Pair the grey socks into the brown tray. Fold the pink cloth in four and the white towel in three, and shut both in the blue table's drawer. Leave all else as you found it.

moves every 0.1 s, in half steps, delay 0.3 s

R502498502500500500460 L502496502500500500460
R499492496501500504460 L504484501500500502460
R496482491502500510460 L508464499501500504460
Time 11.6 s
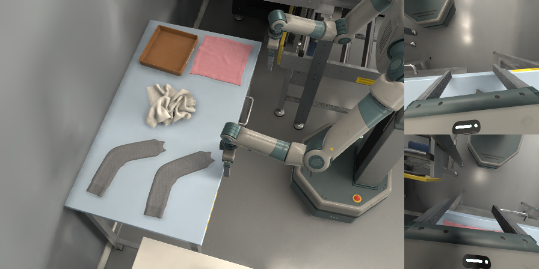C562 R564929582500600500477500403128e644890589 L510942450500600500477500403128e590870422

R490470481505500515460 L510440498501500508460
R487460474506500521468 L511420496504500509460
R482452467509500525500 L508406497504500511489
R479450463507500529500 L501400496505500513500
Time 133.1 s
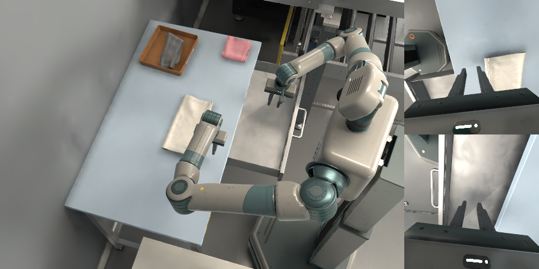C562 R556933519492599508404490526032e637870553 L485923455494600502405494530032e468839373

R333474494e343522467 L469500518502500504500
R333474494500504504500e345512462 L468500517502502504500
R333474494500504504500 L468500517502500504500
R334474491 L468500517502500504500
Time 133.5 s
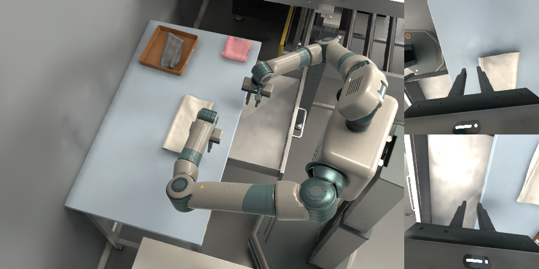C562 R530929518490599506405489528032e613876548 L481923458492600502405492530032e468839375

R334474491498504505500 L469502518502500504500
R353486494 L469508518502500505500
R378500496497502503500 L467518519502502505500
R420510497 L473520514
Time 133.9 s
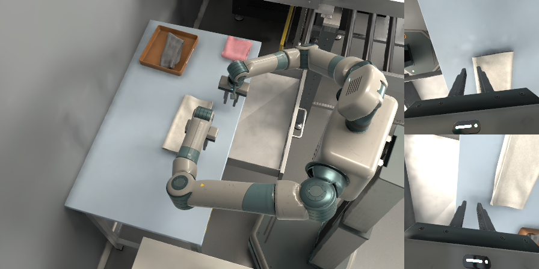C562 R505926517490599506405488529032e590876542 L475924461491600503405490530032e469839377

R455510498 L484516509
hold
hold
L502498499
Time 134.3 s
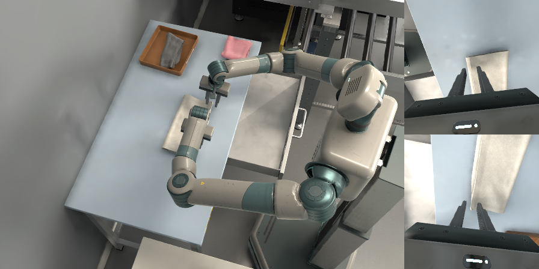C562 R489926517489599504405488530032e578875537 L471926464489599504406488531032e469840379

R502498499
R502498499500500500522 L501498497500500500522
R495514504500498500500 L500514500500496500500e503504507
R489536509500494500500 L500536500500492500500
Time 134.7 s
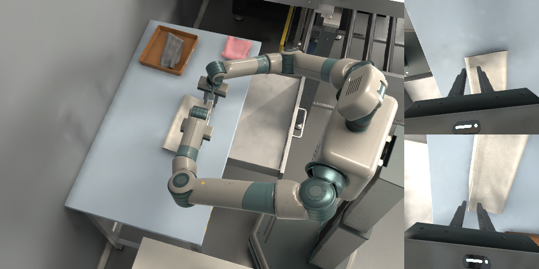C562 R488927517488599504406487530032e577875536 L471927464489599504406488531032e470840379

R484554514500492500500 L500554500500490500500
R486560513500492500500e493506490 L500562500500492500500
R491558509500494500500 L498556501501494502500
R495552504 L500552500
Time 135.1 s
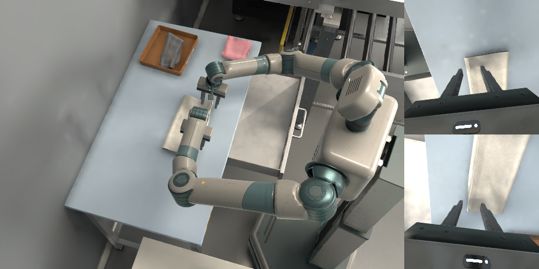C562 R487930518488599504405488529054e577875535 L471930464489599504405488529054e470841380

R498536501 L502536499
R502522499 L503522497
hold
hold
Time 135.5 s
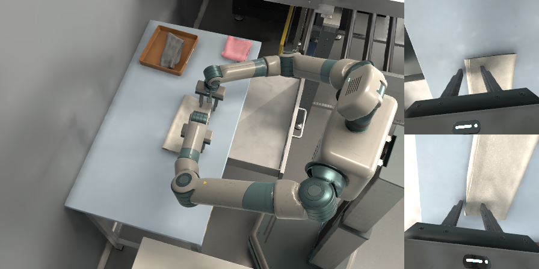C562 R485939520489599504404488526054e577877533 L470939465488599503404488526054e472847381

hold
R502502499500500500460 L502502499499500498460
R502502499500500500460 L502502499499500498460
R504502498499500498460 L504502498499500498490
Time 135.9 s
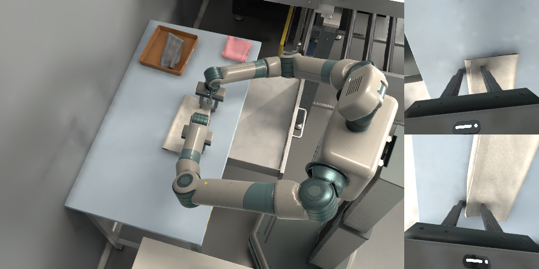C562 R485940520488599504404487526054e577878533 L470940465487599504404487526055e473848381

R504504498499500498491 L505504496499500498492
R504506498499500498494 L503504497499500498490
R504506498499500498494 L503504497499500498494
L501506497499500498492
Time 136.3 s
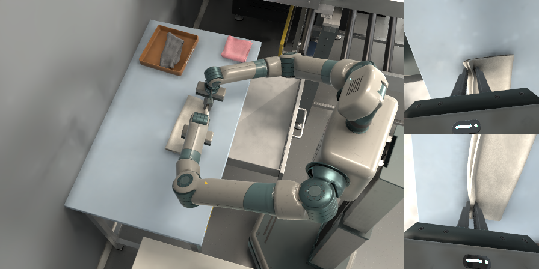C562 R485940519487599504404487526012e577877533 L470940465487599504404487526012e473848382

R505506498501500497495 L503506497499500498495
R505506498501500497495 L503506497499500498495
L503506497500500500495
hold
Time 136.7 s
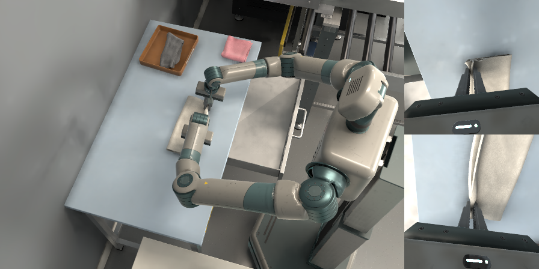C562 R485940519487599503404487526008e577877533 L470940465488599504404487526010e472848381

hold
hold
R504506500
hold
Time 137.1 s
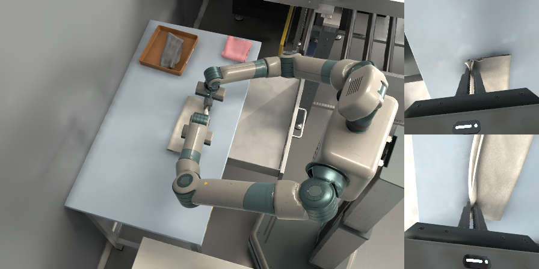C562 R485940519488599504404487526008e577877533 L470940465487599504404487526010e472848381

hold
R513482499500500500500 L510482498
R522456501 L519456498
R531420501501502502500 L530420499498502501500
R538390503502502504500 L539390500499502503500e481440502
R545370502502504504500e519462542 L545370502501504506500e478430505
R549366502502504504500e518458545 L549366502e482426508
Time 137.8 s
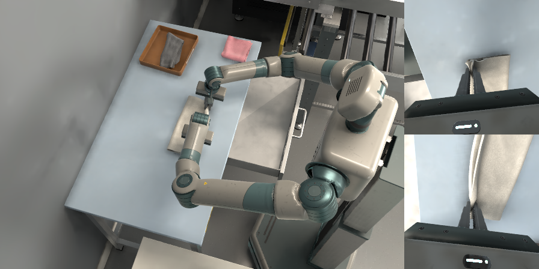C562 R486937520488599504404487526008e579877535 L471937465488599504404487526009e472846381

R557368505e523444556 L556370503e487432515
R568374509501502502500e533420573 L567378507499502503500e492436526
R592392516500502500500e554408586 L590394514500502500500
R616410520498502496500e579400592 L613412522499502498500
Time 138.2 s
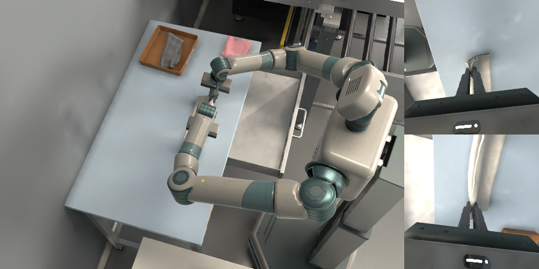C562 R493918520485599505405484527008e582871542 L478918466485599505405485527009e468835381

R641438526497502493500e602418581 L635440527498502495500
R654462530496502491500e620438567 L646464531497502493500
R659488532496502491500 L651490533497502493500
R654510530496500491500 L646510531497500493500
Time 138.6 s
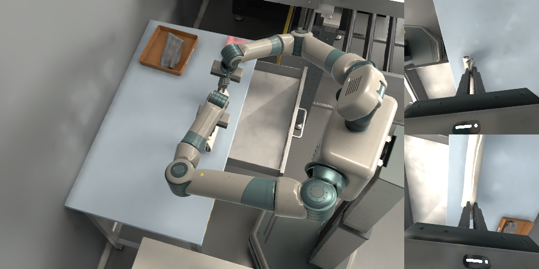C562 R506902523485599505405484528008e593857555 L491902468486599505405485528009e469828388

R629542523 L621540525
R597570516 L590570514498500496500
R560596506 L555598506
R533610500 L530612499502500499500
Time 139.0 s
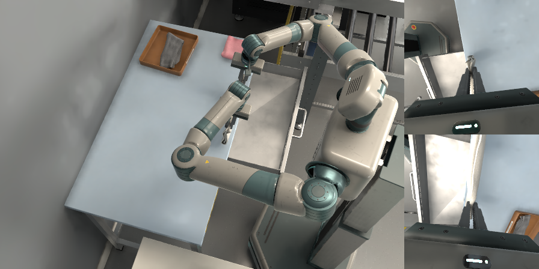C562 R527900527488599504405488529008e608852562 L511900473489599503405488529009e473829399

R518618496501500502500 L517618494503500501500
R514620496 L513620494503500503500
R515618495502500504500 L515618493e526568499
R519616494502500505500 L518616492502502505500
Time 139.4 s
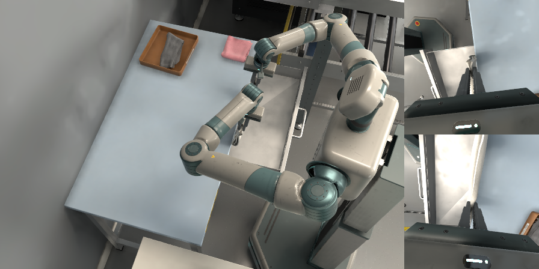C562 R539912529490599503405490528008e622854562 L522913475490599502405490528009e479839406

R526608490503502507500 L525608491503502507500
R534600487504502509500 L534600487503500507500
R544590485504500509500 L544590485504500509500
R552582483504500509500 L551584482502500510500
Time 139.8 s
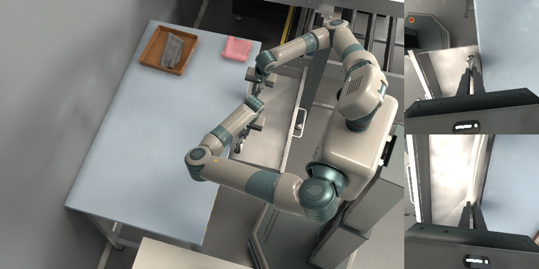C562 R541933529488599503405488528008e628862558 L525933475488599503405488528009e484852405

R559574480503500512500 L557576481503500512500
R564568478503500512500 L563568478503500512500
R568562476503500512500 L569562478505500511500
R571560477502500510500 L570560475504500509500e550550519
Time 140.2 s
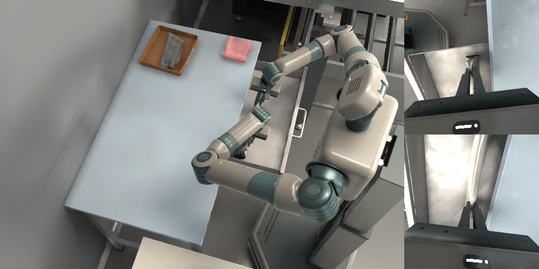C562 R548948527484599505405484528008e636866555 L531948473484599505405484528009e490862407

R571558477504500509500 L571560477504500509500
R569558478504500509500 L569558478502500510500
R565552479504500509500 L564554478502502510500
R557546481502500510500 L557546481502502510500
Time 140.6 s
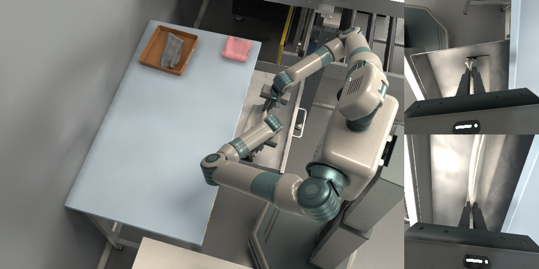C562 R558958524479598506407478528008e646866553 L541958470479598506406478528009e498870409

R540530486 L540532486
R522516490 L525516491502500504500
hold
hold
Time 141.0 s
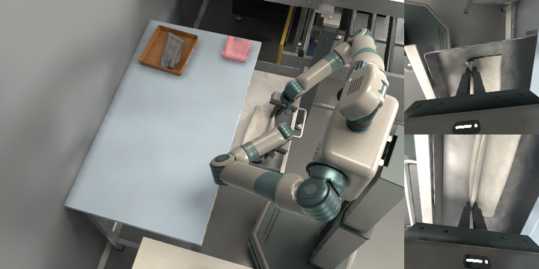C562 R566965521475597508407474528008e653867551 L550966467475597507408474528009e504876411

L500500496
hold
hold
hold
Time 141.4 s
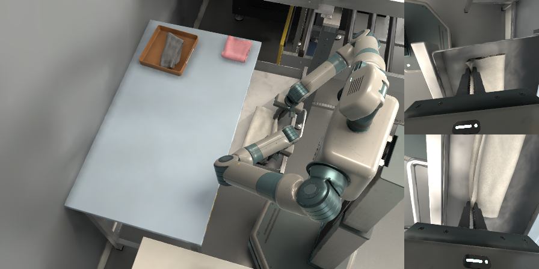C562 R569968520474596508408473528008e655867550 L553968466474596508408473528009e507878411

hold
R500498500501500502524 L499498498500500500523
hold
hold
R501498497
